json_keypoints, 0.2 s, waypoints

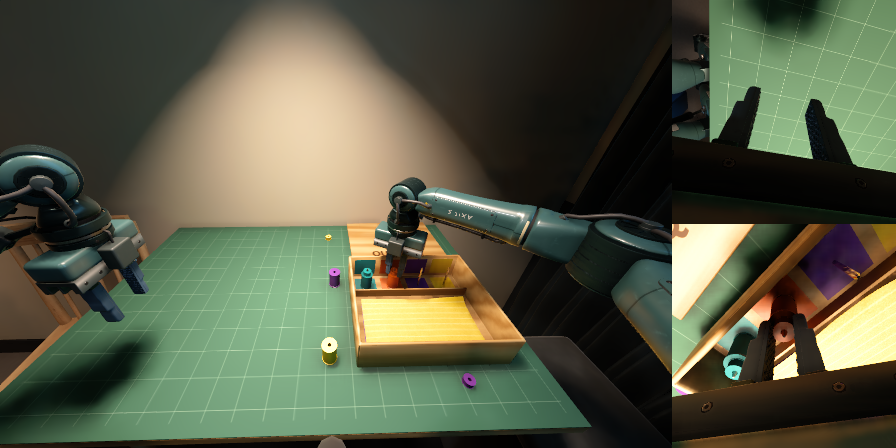R 548 -158 863, 0 0 -100, -50 -87 0, 19. L 373 335 966, -1 0 -100, 100 1 -1, 44. Base. Head -1 31. Camera 119 -1 1259, 86 -1 -52, -2 -100 0
{"right": {"points": [548.7, -157.8, 982.7, 558.0, -141.6, 862.6, 538.7, -174.9, 862.8]}, "left": {"points": [374.1, 334.7, 1086.0, 405.2, 335.4, 965.7, 340.9, 334.7, 966.3]}, "base": [0.0, 0.0, 0.000], "head": [-0.015, 0.542]}

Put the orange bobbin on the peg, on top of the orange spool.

{"right": {"points": [548.6, -158.1, 983.1, 560.9, -136.9, 863.1, 536.0, -179.8, 863.2]}, "left": {"points": [375.2, 334.0, 1086.0, 405.3, 334.4, 965.4, 341.0, 333.7, 966.6]}, "base": [-0.7, 0.3, -0.001]}
